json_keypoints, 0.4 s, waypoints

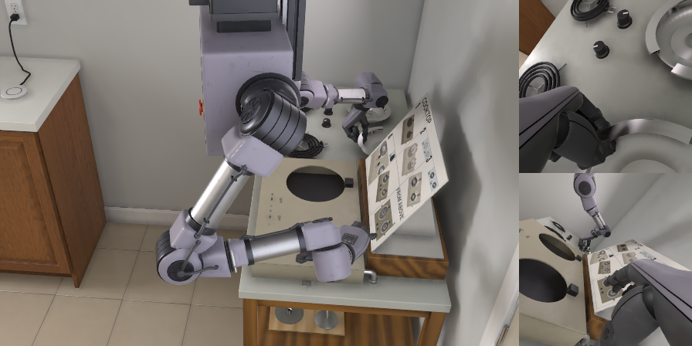R 249 -121 162, 27 34 -90, 42 81 42, 96, tips 15 -12 123, 26 105 124, 5 106 125, -16 106 122, -40 102 103. L 457 546 40, 40 -25 -88, 74 -48 48, 0, tips 15 -40 123, 21 -52 125, 5 -51 124, -11 -40 62, -27 -38 56. Base. Camera -77 -1144 1219, 8 79 -61, 100 -9 1
{"right": {"points": [217.4, -161.4, 270.8, 225.2, -167.9, 137.9, 273.5, -74.4, 186.8], "thumb": [15.0, -12.1, 123.1], "index": [25.9, 105.5, 124.4], "middle": [5.0, 106.4, 125.3], "ring": [-16.1, 106.2, 121.7], "little": [-39.7, 102.1, 103.2]}, "left": {"points": [408.5, 576.3, 145.3, 464.1, 541.0, 44.5, 449.4, 550.5, 35.0], "thumb": [15.2, -40.3, 123.1], "index": [20.9, -52.2, 125.0], "middle": [5.0, -50.7, 124.4], "ring": [-11.4, -39.8, 61.6], "little": [-27.1, -37.7, 55.9]}, "base": [0.0, 0.0, 0.000]}

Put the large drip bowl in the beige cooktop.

{"right": {"points": [218.0, -160.9, 271.3, 224.2, -167.8, 138.3, 273.0, -74.2, 186.4], "thumb": [15.0, -12.0, 123.1], "index": [25.9, 105.4, 124.4], "middle": [5.0, 106.3, 125.3], "ring": [-16.1, 106.2, 121.8], "little": [-39.7, 102.0, 103.2]}, "left": {"points": [352.3, 638.5, 190.9, 384.9, 584.9, 88.0, 375.5, 600.7, 78.9], "thumb": [19.2, -68.9, 108.3], "index": [19.9, -35.7, 116.9], "middle": [5.0, -35.9, 115.6], "ring": [-11.4, -39.8, 58.7], "little": [-27.1, -38.2, 52.9]}, "base": [0.1, 0.6, 0.000]}
